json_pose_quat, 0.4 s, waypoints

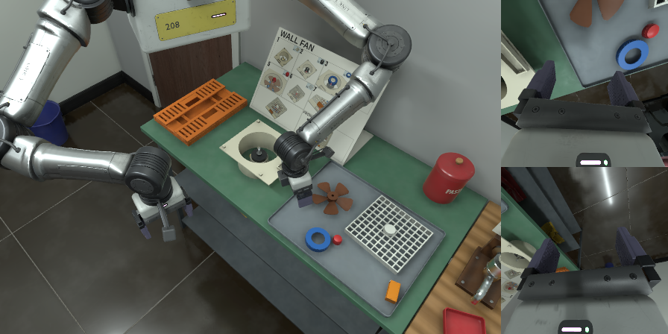R 463 -231 228, 2 2 -100, 15 -99 -2, 94. L 444 139 115, 3 19 -98, 99 -15 0, 87. Base. Camera 945 -237 958, -58 26 -77, 41 91 0
{"right": {"position": [0.463, -0.231, 0.228], "rotation": [0.009, -0.997, -0.076, -0.010], "gripper": 0.094}, "left": {"position": [0.444, 0.139, 0.115], "rotation": [0.063, -0.753, -0.650, -0.076], "gripper": 0.087}, "base": [0.000, 0.000, 0.000]}

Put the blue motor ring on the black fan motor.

{"left": {"position": [0.564, 0.147, 0.062], "rotation": [0.000, -0.655, -0.756, 0.003]}}
